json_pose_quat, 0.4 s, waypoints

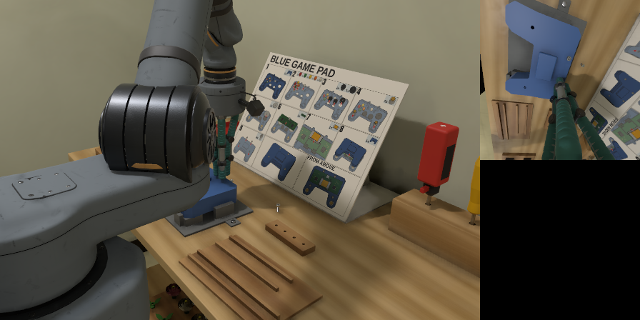R 575 155 74, 1 0 -100, 77 64 1, 8. Base. Camera -113 -379 486, 75 53 -41, 58 -82 0
{"arm": {"position": [0.575, 0.155, 0.074], "rotation": [0.004, 0.425, 0.905, 0.004], "gripper": 0.008}, "base": [0.000, 0.000, 0.000]}

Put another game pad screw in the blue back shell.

{"arm": {"position": [0.575, 0.155, 0.068], "gripper": 0.005}}
